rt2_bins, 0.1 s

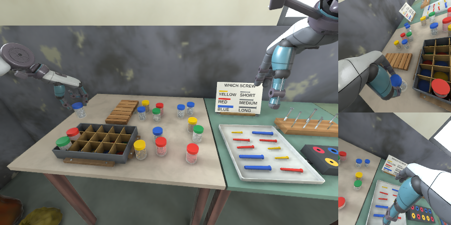R 670 -116 305, 0 0 -100, 100 0 0, 119, tips 21 -14 152, 30 130 154, 6 130 155. L 650 628 134, 0 1 -100, -85 52 1, 22, tips 22 -27 153, 23 -86 155, 9 -54 83. Camera 261 29 456, 79 27 -55, 32 -95 0

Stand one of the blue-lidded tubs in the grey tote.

0 128 128 128 128 128 128 0 128 128 128 128 128 128 128 128 128 117 117 132 128 128 128 239 128 128 128 128 128 128 128 128 127
